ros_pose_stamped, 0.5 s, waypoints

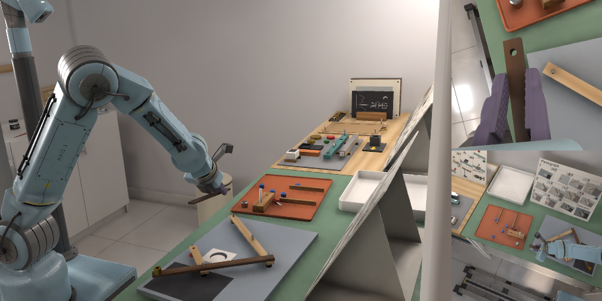R 343 419 109, 8 64 -76, 99 -12 0, 17. Base. Camera 882 -574 559, -44 85 -28, 89 44 -7
pose: {position: {x: 0.3426, y: 0.4186, z: 0.1089}, orientation: {x: -0.701, y: -0.624, z: -0.257, w: 0.229}}
gripper: {position: 0.0169}
base: {forward: 0.0000, left: 0.0000, turn_left: 0.000}

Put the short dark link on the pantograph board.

pose: {position: {x: 0.3429, y: 0.4185, z: 0.1087}, orientation: {x: -0.702, y: -0.624, z: -0.257, w: 0.228}}
gripper: {position: 0.0099}
base: {forward: -0.0015, left: -0.0641, turn_left: 0.000}
